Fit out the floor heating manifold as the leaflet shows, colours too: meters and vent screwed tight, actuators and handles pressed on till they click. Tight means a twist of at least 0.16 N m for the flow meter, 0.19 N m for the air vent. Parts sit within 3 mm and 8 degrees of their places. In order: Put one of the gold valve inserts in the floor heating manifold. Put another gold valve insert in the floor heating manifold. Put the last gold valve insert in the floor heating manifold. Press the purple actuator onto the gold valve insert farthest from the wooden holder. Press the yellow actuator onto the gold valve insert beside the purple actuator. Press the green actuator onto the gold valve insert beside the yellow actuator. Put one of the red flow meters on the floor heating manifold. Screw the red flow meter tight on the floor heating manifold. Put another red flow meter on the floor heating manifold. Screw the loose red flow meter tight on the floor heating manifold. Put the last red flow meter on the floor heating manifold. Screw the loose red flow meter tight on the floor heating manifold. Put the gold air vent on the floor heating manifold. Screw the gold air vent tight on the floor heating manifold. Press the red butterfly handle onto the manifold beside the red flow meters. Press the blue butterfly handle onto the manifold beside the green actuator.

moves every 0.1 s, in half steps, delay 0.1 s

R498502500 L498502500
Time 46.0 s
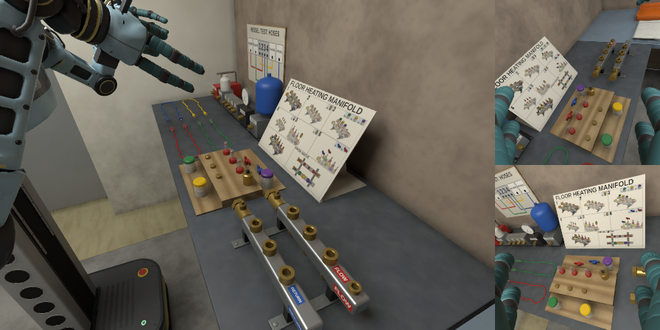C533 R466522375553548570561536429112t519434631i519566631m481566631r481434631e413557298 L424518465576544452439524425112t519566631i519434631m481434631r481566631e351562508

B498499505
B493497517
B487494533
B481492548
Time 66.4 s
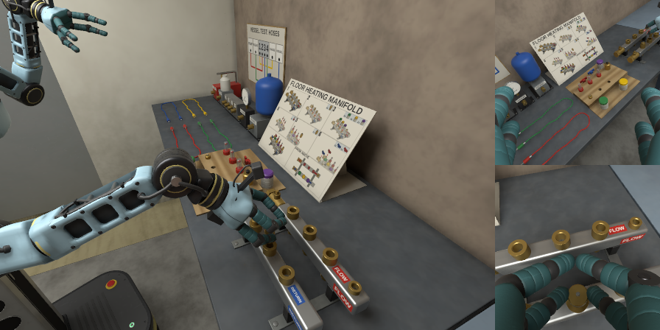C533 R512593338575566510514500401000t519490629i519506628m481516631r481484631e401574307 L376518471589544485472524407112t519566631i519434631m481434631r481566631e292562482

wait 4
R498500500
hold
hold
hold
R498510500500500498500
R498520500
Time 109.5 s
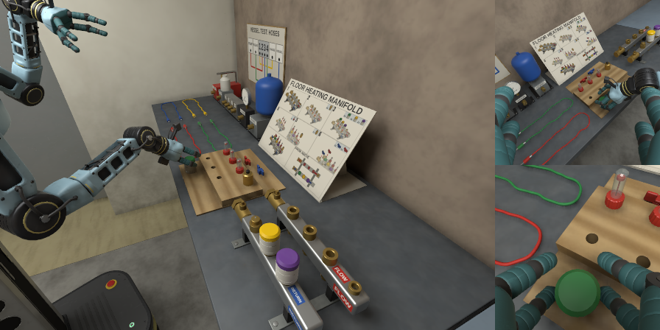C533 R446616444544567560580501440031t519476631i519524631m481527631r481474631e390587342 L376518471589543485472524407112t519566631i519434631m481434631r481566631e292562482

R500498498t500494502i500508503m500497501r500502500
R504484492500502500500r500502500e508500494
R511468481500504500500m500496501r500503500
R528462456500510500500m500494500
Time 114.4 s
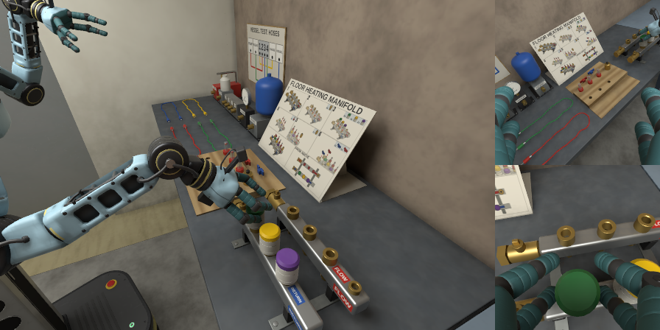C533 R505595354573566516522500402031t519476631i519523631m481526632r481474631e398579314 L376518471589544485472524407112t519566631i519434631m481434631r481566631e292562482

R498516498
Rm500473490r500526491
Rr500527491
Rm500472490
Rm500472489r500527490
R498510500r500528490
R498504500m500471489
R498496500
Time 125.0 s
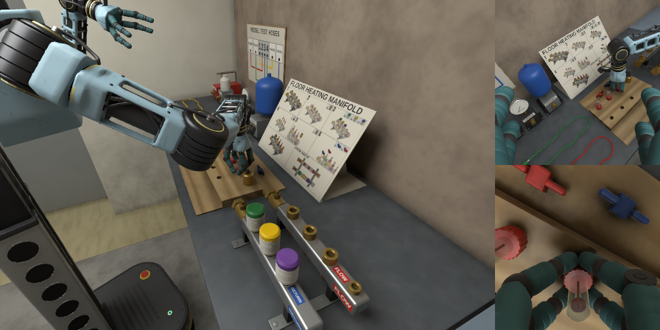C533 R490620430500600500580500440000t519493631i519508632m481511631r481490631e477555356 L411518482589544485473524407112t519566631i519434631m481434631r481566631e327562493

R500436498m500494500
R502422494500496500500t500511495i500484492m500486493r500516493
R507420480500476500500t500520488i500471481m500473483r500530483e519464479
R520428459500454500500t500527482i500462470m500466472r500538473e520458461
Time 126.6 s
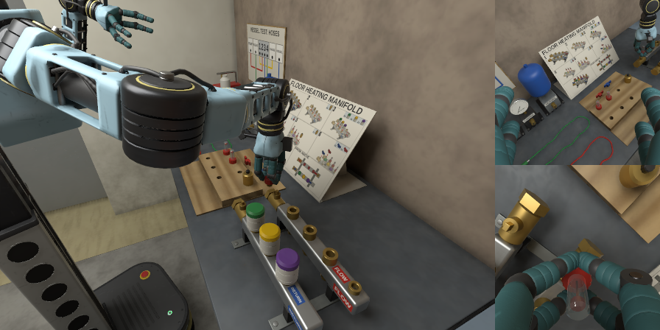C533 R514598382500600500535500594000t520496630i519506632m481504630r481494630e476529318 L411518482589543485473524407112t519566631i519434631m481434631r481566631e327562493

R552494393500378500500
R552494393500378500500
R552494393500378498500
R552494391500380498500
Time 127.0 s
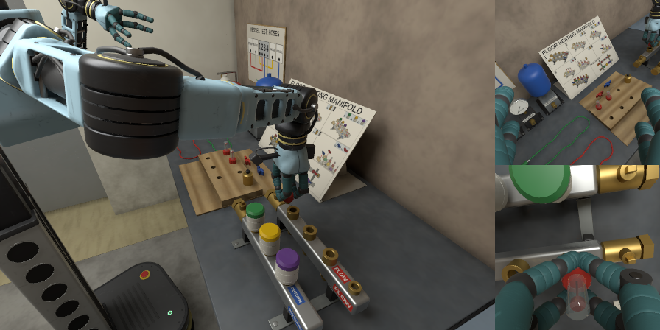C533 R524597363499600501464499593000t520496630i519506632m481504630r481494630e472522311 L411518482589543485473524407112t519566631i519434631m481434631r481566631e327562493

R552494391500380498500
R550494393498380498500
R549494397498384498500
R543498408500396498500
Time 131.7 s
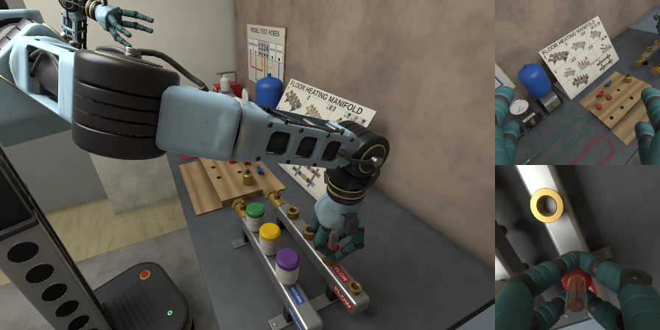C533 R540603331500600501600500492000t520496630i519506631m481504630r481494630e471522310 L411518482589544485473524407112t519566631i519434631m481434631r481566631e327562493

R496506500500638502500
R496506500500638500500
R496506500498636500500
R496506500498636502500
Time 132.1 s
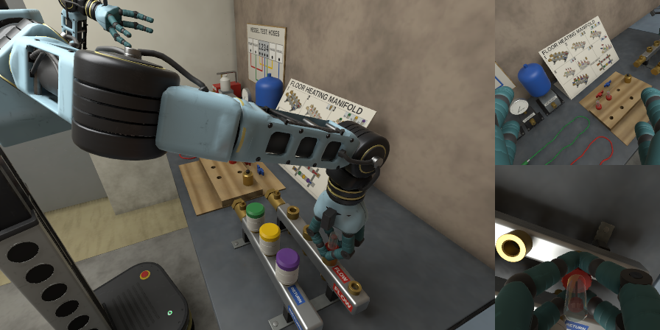C533 R540603331500600501562501422000t520496630i519506631m481504630r481494630e471522310 L411518482589544485473524407112t519566631i519434631m481434631r481566631e327562493

R498506502500636502500
R498506502500636502500
R498506502500638500500
R498506500498638502500
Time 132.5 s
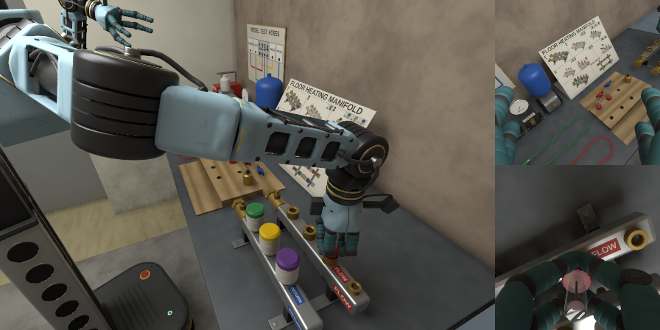C533 R540603331500600501486501401000t520496630i519506631m481504630r481494630e471522310 L411518482589543485473524407112t519566631i519434631m481434631r481566631e327562493

R500506500498630502500
R500506500500592502500
R500506500500548500500
hold
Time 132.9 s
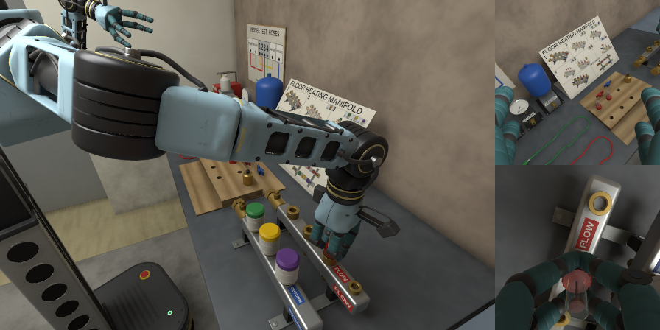C533 R539603331500600500422500437000t520496630i519506631m481504630r481494630e471523310 L411518482589543485473524407112t519566631i519434631m481434631r481566631e327562493

hold
hold
hold
R500506500500496500500t499521487i500467475m500472479r500530479
R500506500500494500500t499508494i500482488m500486491r500515491
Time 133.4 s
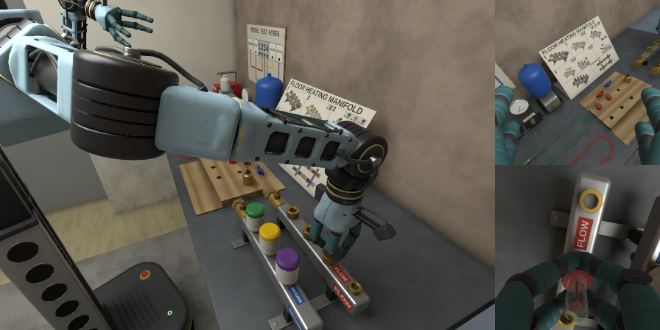C533 R539603331500600500418500443000t520496630i519506631m481504630r481494630e471522310 L411518482589543485473524407112t519566631i519434631m481434631r481566631e327562493

R500506500500492500500t499493500i500503498m500505500r500496500
R500506500500484500500t499487501i500510500m500512501r500489501
R500504500502446500500i500510501r500489502
R498504500502406500500t499491502i500510501m500510502r500490502
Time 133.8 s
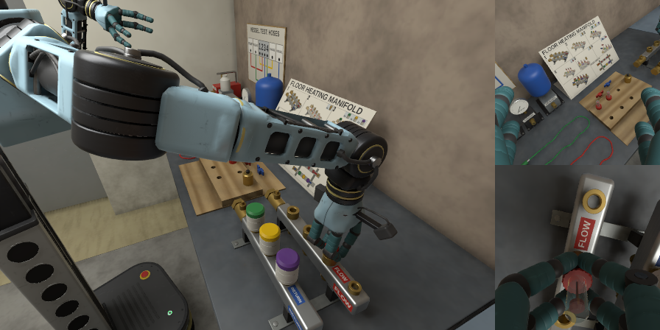C533 R540603331500600500421500439002t519491630i519509630m481508630r481491629e471523310 L411518482589544485473524407112t519566631i519434631m481434631r481566631e327562493

R498500500502378500500t500497501r500496501
R498500500500368500500i500502500m500502500r500499500
R498500500500364500500t500501500
R498502500502364498500i500499500
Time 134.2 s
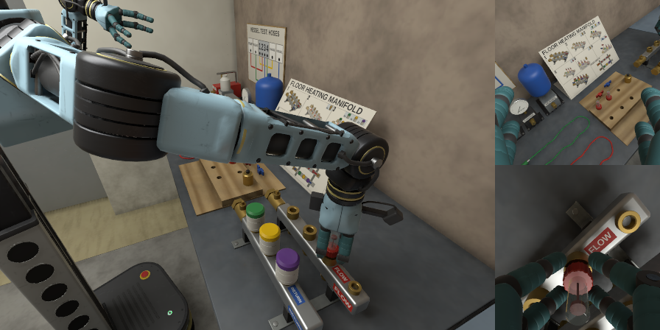C533 R540603331500600501473500404019t519483632i519518631m481517631r481483631e471523310 L411518482589544485473524407112t519566631i519434631m481434631r481566631e327562493

R498500498502362498500
R498500498502362498500
R498500500500364500500
R498500500500364500500
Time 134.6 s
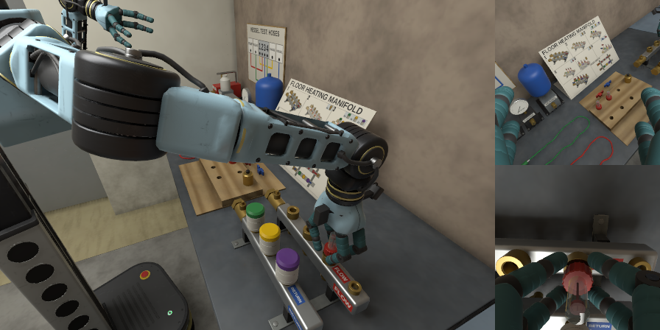C533 R540603331500600501553501415017t519484631i519517631m481517631r481483631e471522310 L411518482589544485473524407112t519566631i519434631m481434631r481566631e327562493

R498502500500364500500
R498502498502362500500
R500500498502362500500
R500500500502364500500
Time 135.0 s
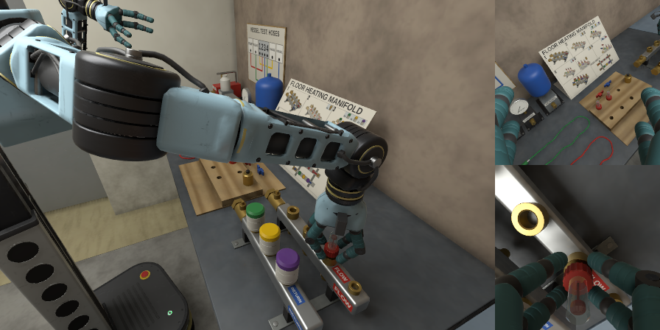C533 R539603331500600500598500481017t519484631i519517631m481517631r481483631e471523310 L411518482589544485473524407112t519566631i519434631m481434631r481566631e327562493

R498500500502364500500
R498500500500364500500
R498500500500362498500
R498500500502362498500
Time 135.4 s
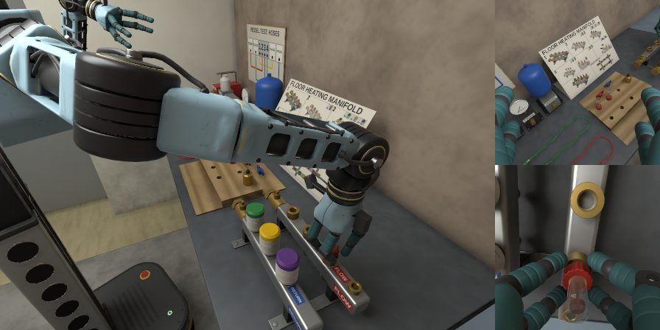C533 R540603331499600501580500560017t519484631i519517631m481517631r481483631e471523310 L411518482589544485473524407112t519566631i519434631m481434631r481566631e327562493

R498502500502364500500
R498502498500364500500
R498502500500364500500
R498500500500362498500
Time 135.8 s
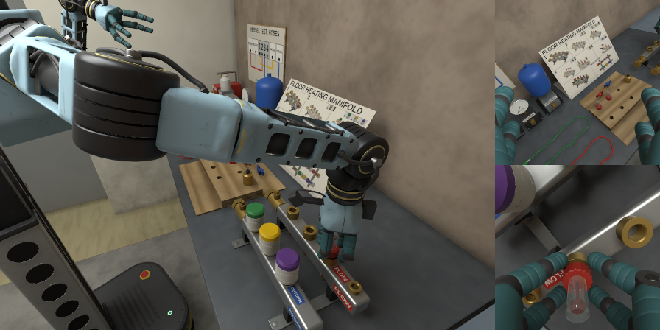C533 R540603331500600501510499599017t519484631i519517631m481517631r481483631e471523310 L411518482589544485473524407112t519566631i519434631m481434631r481566631e327562493

R498500500502362498500
R498500500502364500500
R498500500500364500500
R498500500500364500500
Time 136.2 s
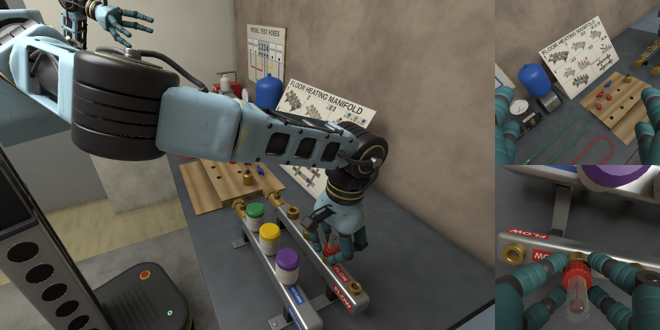C533 R540603331500600501434499575017t519484631i519517631m481517631r481483631e471523310 L411518482589544485473524407112t519566631i519434631m481434631r481566631e327562493

R500500500502362498500
R500500498502370498500
R498500498500408498500
hold
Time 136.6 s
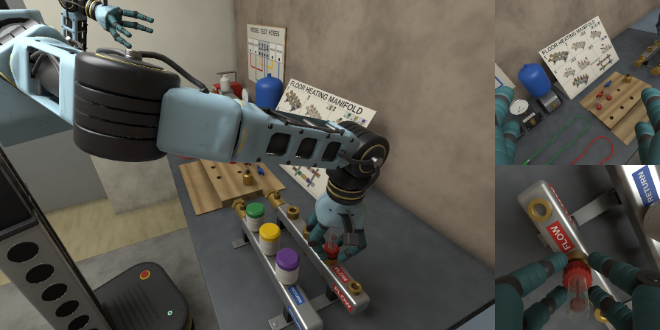C533 R540603331500600501400500503017t519484631i519517631m481517631r481483631e471523310 L411518482589544485473524407112t519566631i519434631m481434631r481566631e327562493

R498502500
hold
hold
hold
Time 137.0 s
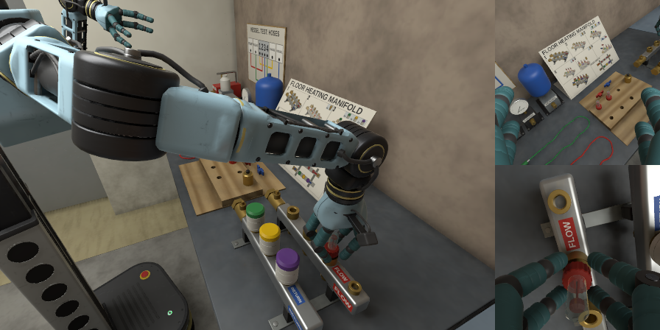C533 R540603331500600500402500482017t519484631i519517631m481517631r481483631e471523310 L411518482589544485473524407112t519566631i519434631m481434631r481566631e327562493

R498500500500504500500t500506499i500495500m500496500r500505500
R498500500500506500500
R498500500500508500500t500506500i500495500m500496500r500505500
R498500500500510500500t500504500i500495500m500496500r500505500
R498502500500510500500t500505500i500495500m500496500r500505500
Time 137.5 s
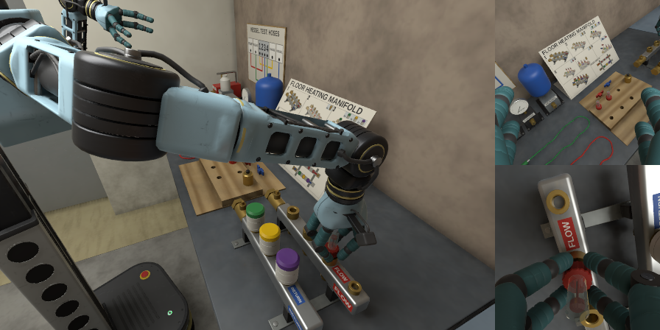C533 R540603331500600500401500485007t519489631i519513631m481514631r481488631e471523310 L411518482589544485473524407112t519566631i519434631m481434631r481566631e327562493

R498502500500510500500t500505500i500495500m500496500r500505500
R498502500500510500500t500505500i500494500m500496500r500505500
R498500500500516500500m500496501r500505500
R498502500500552500500m500495500
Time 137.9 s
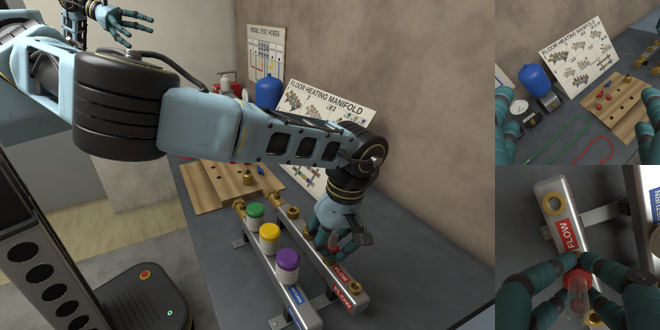C533 R540603331500600500400500491000t519492632i519509632m481510631r481491632e471523310 L411518482589544485473524407112t519566631i519434631m481434631r481566631e327562493

R498502500500592500500m500498500r500503499
R498502500500622500500t500513494i500482491m500485492r500517491
R498502500500632500500t500520489i500472483m500474484r500527483
R498502500500634500500t499525484i500465474m500467476r500535475
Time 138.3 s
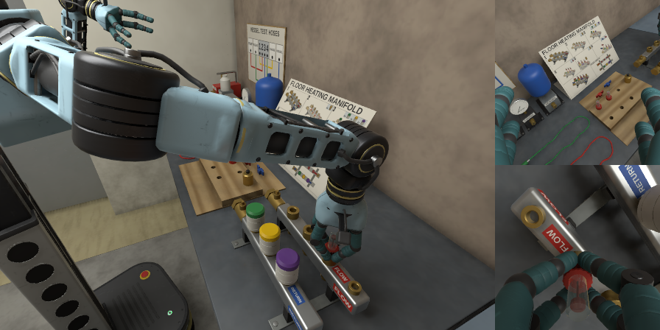C533 R540603331500600500407500536000t519494632i519507632m481508632r481493632e471523310 L411518482589544485473524407112t519566631i519434631m481434631r481566631e327562493

R498500500500636502500t499525483i500463471m500466474r500536472
R498500500500636502500r500535473
R498500500500636502500
R498500500498636500500
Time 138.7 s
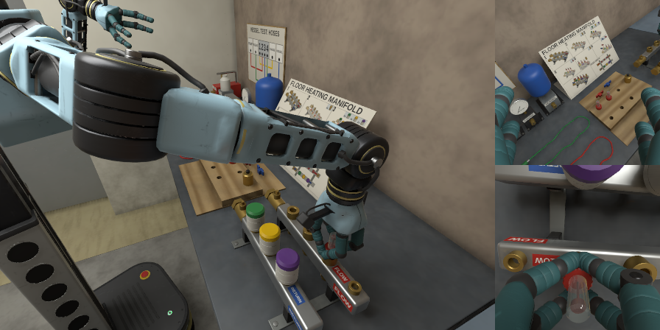C533 R540603331500600501462499592000t519496630i519506631m481506630r481496631e471523310 L412518482589544485473524407112t519566631i519434631m481434631r481566631e327562493

R498500500498636500500
R498500500498636500500
R498500500500636500500m500467475
R498500500500636500500
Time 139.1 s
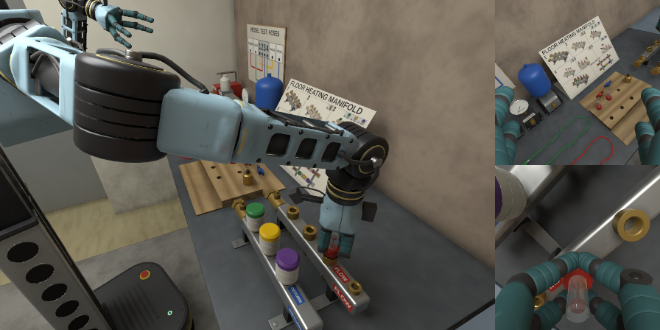C533 R540603331500600500542500591000t519496630i519506631m481506630r481496631e471523310 L411518482589544485473524407112t519566631i519434631m481434631r481566631e327562493

R498500500500636500500
R498500500500636500500
R498500500500634500500
R498500500500634500500
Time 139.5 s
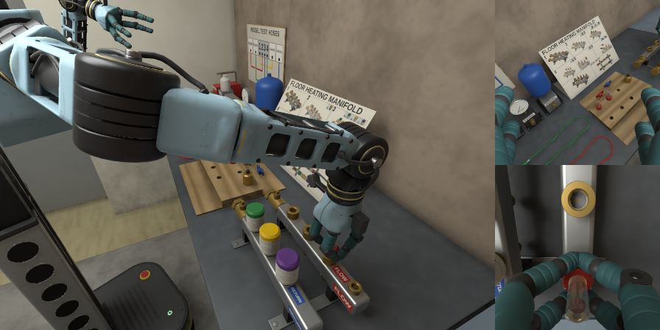C533 R540603331500600500595500532000t519496630i519506631m481506630r481496631e471523310 L411518482589544485473524407112t519566631i519434631m481434631r481566631e327562493

R498500500498636500500
R498500500498636502500
R498500500500636500500
R498500500500636500500
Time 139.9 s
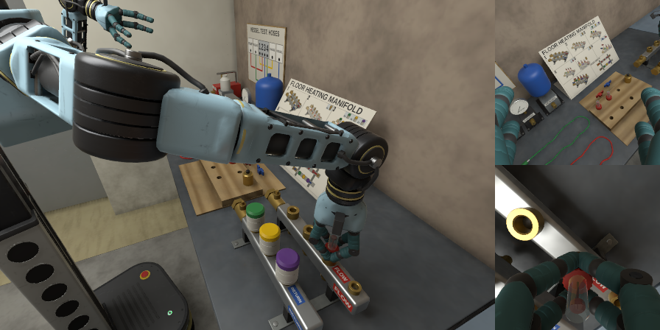C533 R540603331500600500588501452000t519496630i519506631m481506630r481496631e471523310 L411518482589544485473524407112t519566631i519434631m481434631r481566631e327562493

R498500500498636500500
R498500500498636500500
R498500500498636500500
R498500500500636500500
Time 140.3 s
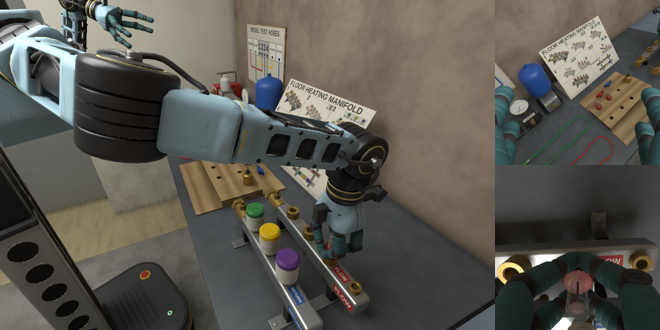C533 R540603331500600500525500403000t519496630i519506631m481506630r481496631e471523310 L412518482589544485473524407112t519566631i519434631m481434631r481566631e327562493

R498500500500636500500
R498500500500636500500
R498500500498628502500
R498500500500590502500
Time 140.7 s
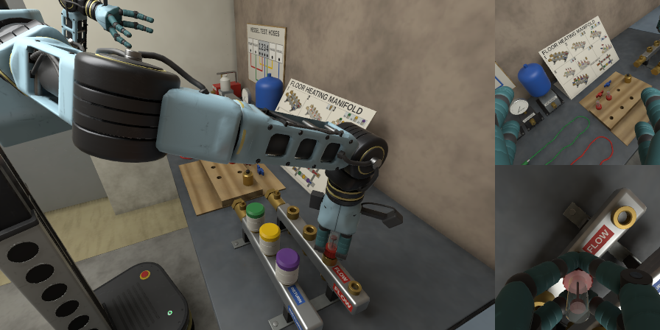C533 R540603331500600501446501416000t519496630i519506631m481506630r481496631e471523310 L411518482589544485473524407112t519566631i519434631m481434631r481566631e327562493

R498500500500546500500
hold
Rt499519488i500469479m500473482r500529480
Rt499518490i500472482m500475485r500526483
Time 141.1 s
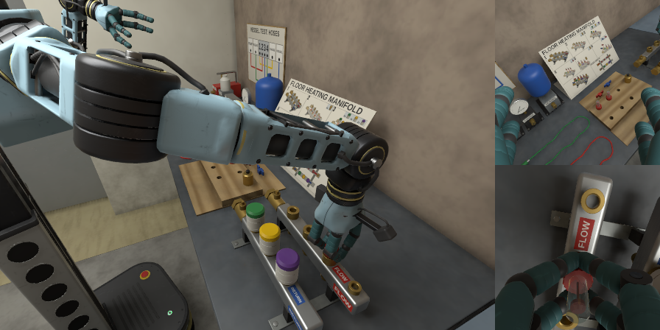C533 R540603331500600500418500443000t519496630i519506631m481506630r481496631e471523310 L411518482589544485473524407112t519566631i519434631m481434631r481566631e327562493

hold
R498500500500498500500t499515491i500475484m500478486r500523485
R498500500500496500500t499505496i500488492m500490494r500510493
R498500500500492500500t499492499i500504498m500505499r500494499
R498500500500490500500t499488501i500510500m500511501r500489501
R498498500500468500500i500512501m500511502r500488501
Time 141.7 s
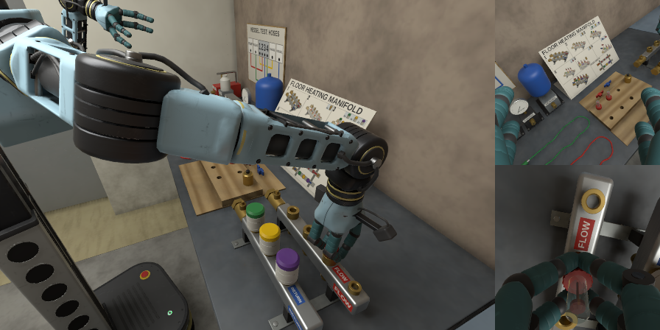C533 R540603331500600500419500441000t519494630i519507630m481506630r481494630e471523310 L411518482589544485473524407112t519566631i519434631m481434631r481566631e327562493

R498498498500426500500t500492501i500511501m500511502r500489501
R498500498502390500500t500497500i500505500m500505500r500495500
R498502498502372500500t500499500i500501500m500501500r500499500
R498502500502366500500t500501500i500498500r500502500
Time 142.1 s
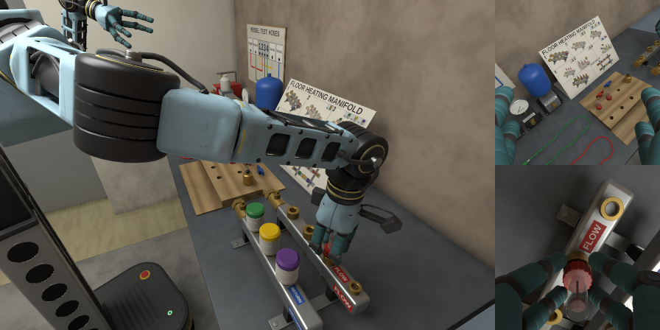C533 R540603331500600500446500416019t519483631i519518631m481518631r481482631e471523310 L411518482589544485473524407112t519566631i519434631m481434631r481566631e327562493

R498502500502364498500
R498502500502362498500m500499500r500501500
R498500500502362498500
R498500500500362500500
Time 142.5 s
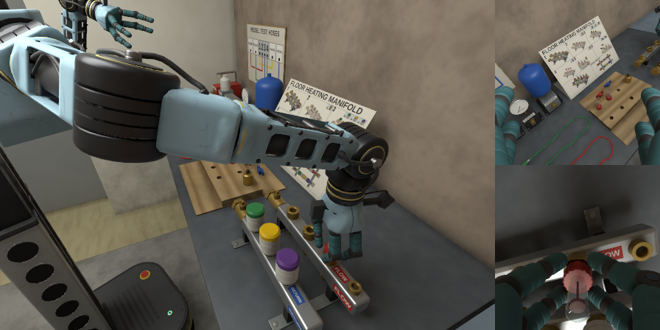C533 R540603331500600501524501403017t518484631i519517631m481517631r481483631e471523310 L411518482589544485473524407112t519566631i519434631m481434631r481566631e327562493

R498500500500364500500
R498502500500364500500
R500502498502364500500
R500502498502362500500
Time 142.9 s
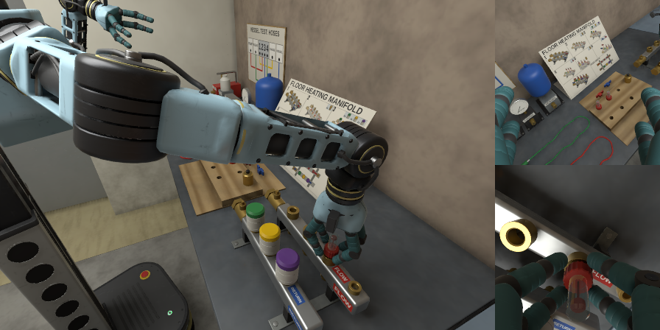C533 R540603331500600500588500452017t518484631i519516631m481517631r481483631e471523310 L411518482589544485473524407112t519566631i519434631m481434631r481566631e327562493

R498500500502362500500
R498500500502364498500
R498500500502364498500
R498502500500364500500
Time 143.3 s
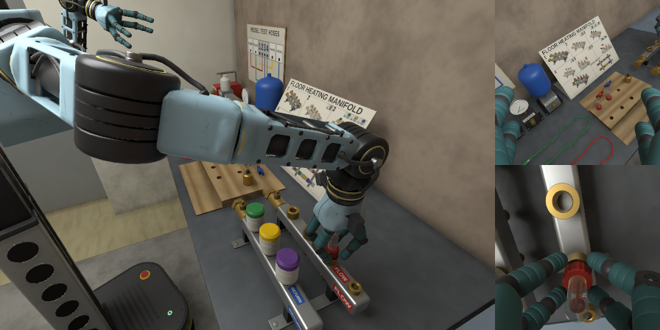C533 R540603331500600501595500533017t518484631i519516631m481517631r481483631e471523310 L411518482589544485473524407112t519566631i519434631m481434631r481566631e327562493

R498502500500362500500
R498502500500362500500
R498500498502362500500
R498500498502364498500
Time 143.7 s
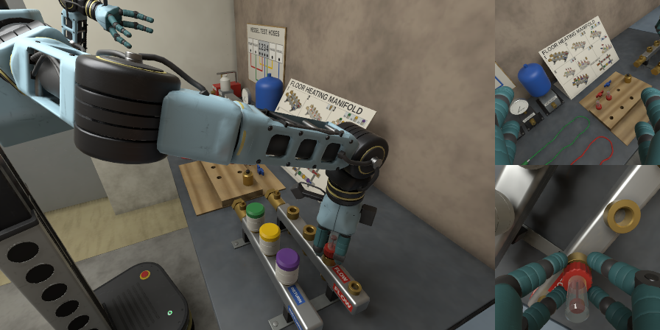C533 R540603331500600500540500592017t518484631i519516631m481517631r481483631e471523310 L411518482589544485473524407112t519566631i519434631m481434631r481566631e327562493

R498500500502364498500
R498502500500364498500
R498502500500362500500
R498502500500362500500
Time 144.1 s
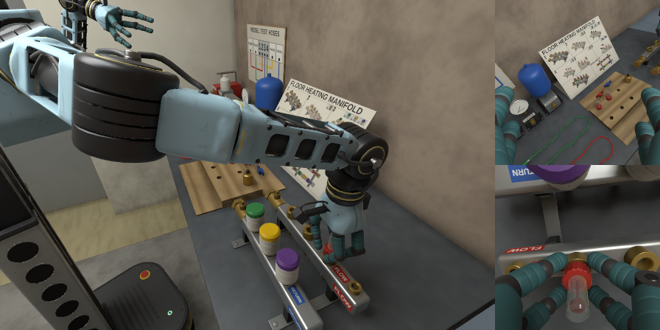C533 R540603331500600501460499592017t518484631i519516631m481517631r481483631e471523310 L411518482589544485473524407112t519566631i519434631m481434631r481566631e327562493

R500500500500364500500
R500500500502364498500
R498500500502364498500
R498500498502388498500
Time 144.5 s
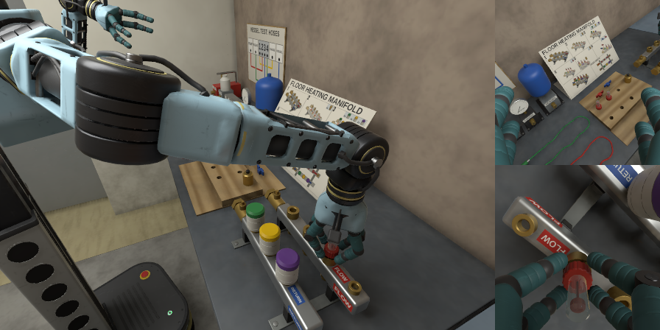C533 R540603331499600500405499532017t518484631i519516631m481517631r481483631e471524310 L411518482589544485473524407112t519566631i519434631m481434631r481566631e327562493

R498500498500432500500
R498502500500470500500
R498502500
hold
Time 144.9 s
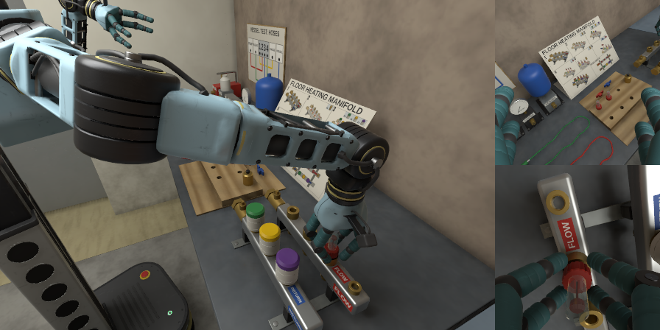C533 R540603331499600501402499483017t518484631i519516631m481517631r481483631e471523310 L411518482589544485473524407112t519566631i519434631m481434631r481566631e327562493

hold
R498500500500504500500t500505500i500495500m500495500r500505500
R498500500500508500500
R500500500500510500500t500505500i500495500m500495500r500505500
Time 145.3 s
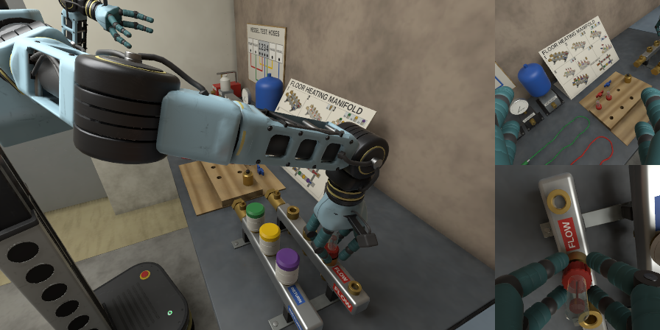C533 R540603331499600501401500483012t518486631i519514631m481515631r481485631e471523310 L411518482589544485473524407112t519566631i519434631m481434631r481566631e327562493

R500502500500510500500t500505500i500495500m500495500r500505500
R498502500500510500500t500505500i500495500m500495500r500505500
R498502500500510500500t500501500i500495500m500495500r500505500
R498500500500510500500t500499500i500495500m500495500r500505500
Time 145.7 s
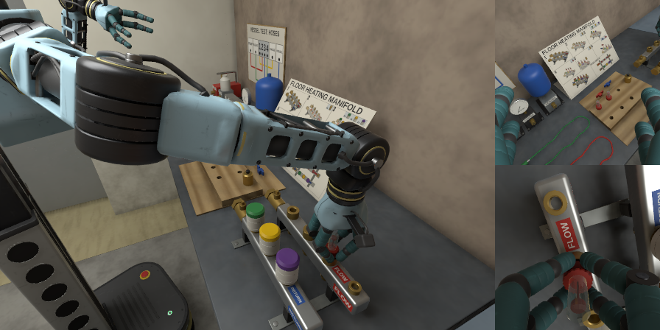C533 R540603331499600501401499489003t519491631i519510631m481510631r481491631e471524310 L411518482589544485473524407112t519566631i519434631m481434631r481566631e327562493

R498500500500516500500t500506498i500493497m500493497r500507497
R498502500500552500500t500516492i500479488m500479488r500521488
R498502500498592500500t500521489i500473482m500473482r500527482
R498500500498620500500i500473482m500473482r500527482
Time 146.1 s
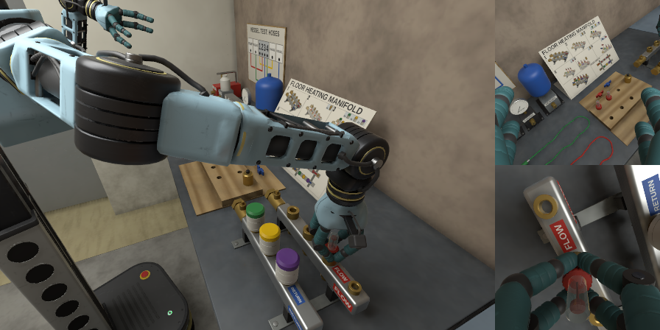C533 R540603331499600501400499509000t519494630i519506630m481506630r481494630e471524310 L412518482589544485473524407112t519566631i519434631m481434631r481566631e327562493

R498500500498632500500t499520489i500471480m500471480r500529480
R498498498500636500500t499521487i500468477m500468477r500532477
R498498498500636500500t499522486i500467475m500467475r500533475
R498498498498636500500
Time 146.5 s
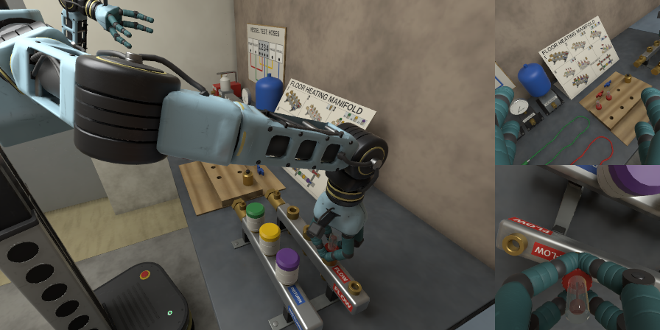C533 R540604331500600501436499577000t519495629i519505630m481505630r481495630e471523310 L412518482589544485473524407112t519566631i519434631m481434631r481566631e327562493

R498498500498636502500
R498498500498636502500
R498498500500636500500
R498498500500636500500
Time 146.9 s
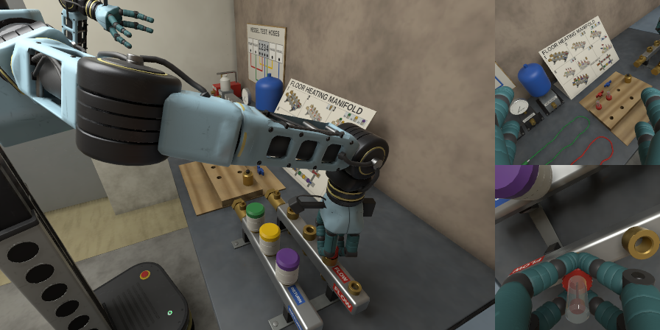C533 R540604331499600500512500599000t519496629i519505630m481505630r481495630e471524310 L412518482589544485473524407112t519566631i519434631m481434631r481566631e327562493

R498498500500636500500
R498498500498636500500
R498498500498636500500
R498498500500636500500
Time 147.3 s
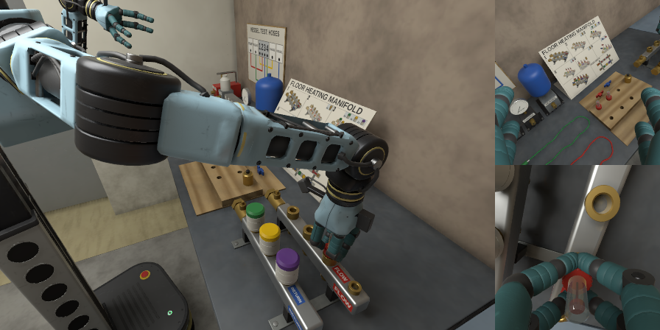C533 R540604331500600500581500559000t519496629i519505630m481505630r481495630e471524310 L412518482589544485473524407112t519566631i519434631m481434631r481566631e327562493

R498500500500636500500
R498498500500636500500
R498498500500636500500
R498498500500636500500
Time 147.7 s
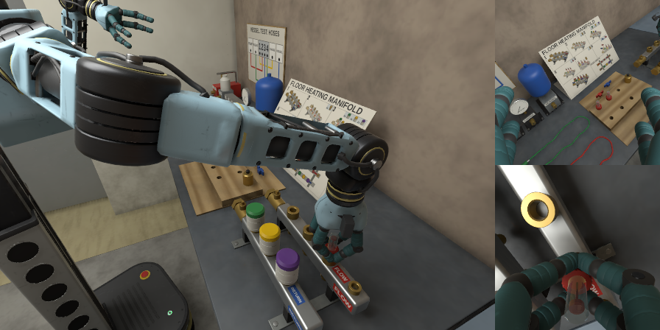C533 R540604331500600500598500481000t519496629i519505630m481505630r481495630e471524310 L412518482589544485473524407112t519566631i519434631m481434631r481566631e327562493

R498498500498636500500
R498498500498636500500
R498498500500636500500
R498498500500636500500
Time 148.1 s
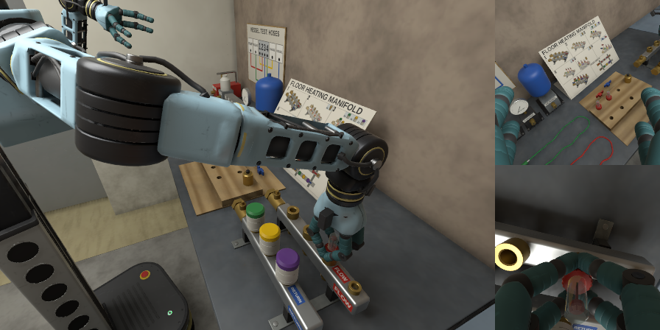C533 R540604331500600500553500415000t519496629i519505630m481505630r481495630e471524310 L412518482589544485473524407112t519566631i519434631m481434631r481566631e327562493

R498498500500636500500
R498500500498636500500
R498498500498636500500
R498498500498636500500
